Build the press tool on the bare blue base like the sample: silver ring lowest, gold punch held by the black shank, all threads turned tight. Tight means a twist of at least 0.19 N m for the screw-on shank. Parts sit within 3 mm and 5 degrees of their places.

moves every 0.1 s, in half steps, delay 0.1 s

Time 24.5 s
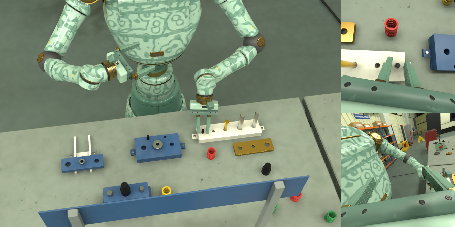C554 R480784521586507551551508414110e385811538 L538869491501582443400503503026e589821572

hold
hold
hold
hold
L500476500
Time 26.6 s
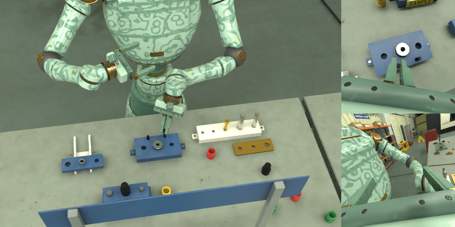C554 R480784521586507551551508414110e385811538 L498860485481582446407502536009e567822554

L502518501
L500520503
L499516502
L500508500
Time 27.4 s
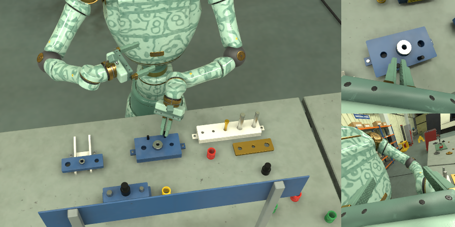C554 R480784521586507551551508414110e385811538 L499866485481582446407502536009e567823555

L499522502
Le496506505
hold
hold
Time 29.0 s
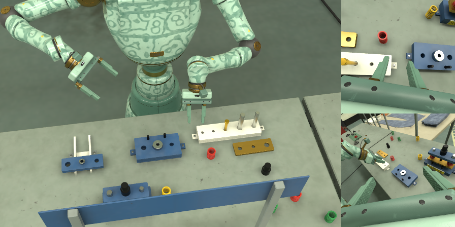C554 R442800494572551453443505418110e350778569 L535849492505582443400502494042e586821568

R421528460516558522500e493460502 L612476521501464498500
R418528460518560519500 L610478520501466498500
R414526459520562517500 L613476520501464498500
R415526463521562516500 L609476521501464498500
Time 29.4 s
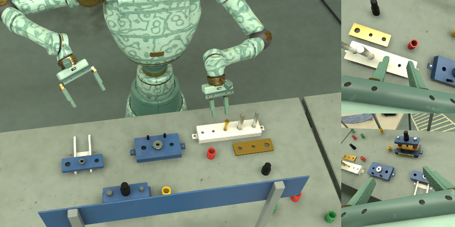C554 R425806485539566436413503451110e349776568 L559843497520582446405502468042e598816576

R417528467523562513500 L592480520500470500500
R420528470525560511500 L570482514500478500500
R432524475523552507500 L539490507501488498500
R449518482519540503500 L513498503501496498500
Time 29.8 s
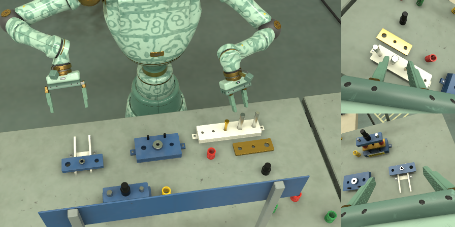C554 R407812478504580440400501494110e353783561 L574840500529582450412502453042e604810581

R473512492511522502500 L503500500
hold
R500500503
hold
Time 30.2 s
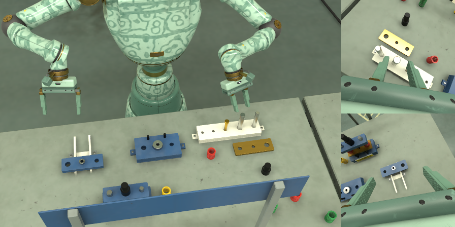C554 R405813477500582442400501501110e354784559 L574840500529582450412502453042e605810581

L501502498
L506518487
L511536478500498500500
L510548482
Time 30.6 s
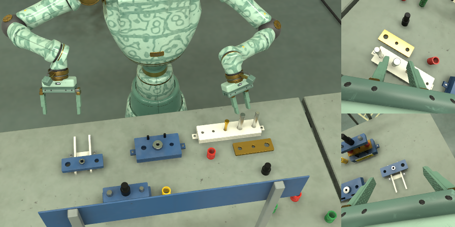C554 R405813477500582442400501501110e354784559 L576844498529582450412503452042e604811580

L505550494
L501548498
L500548500
L499548502
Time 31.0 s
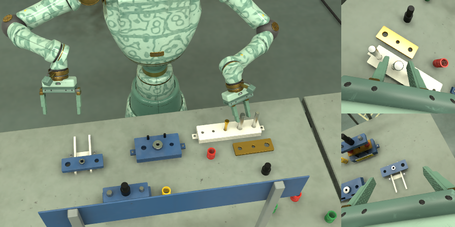C554 R405813477500582442400501501110e354784558 L577855497530582451412503452042e602814582

L499542502
L500526503
hold
L500500500
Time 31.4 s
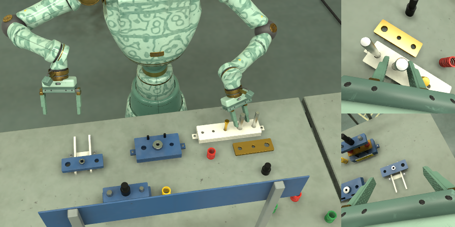C554 R405813477500582442400501500110e354784558 L577861497530582450412503452042e601815583

L500500500499500502460
L500498500499500502460
L500498500500500500479
hold
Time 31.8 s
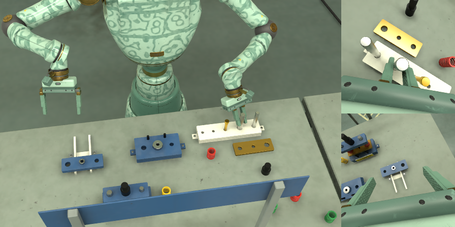C554 R405813477500582442400501500110e354784558 L577861497529582450412502452019e601815583

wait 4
L499496502
hold
hold
hold
L500472500
L500446500500502500500
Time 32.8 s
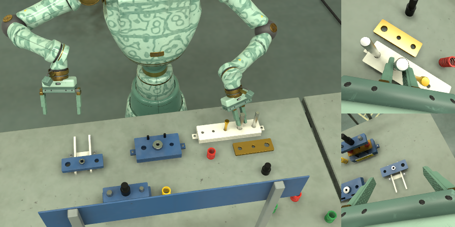C554 R405813477500582442400501500110e354784558 L577860497529582450412502452019e602815583

L493426499500508500500
L484416497498516499500e511480488
L464412492498522499500
L442416487500526500500
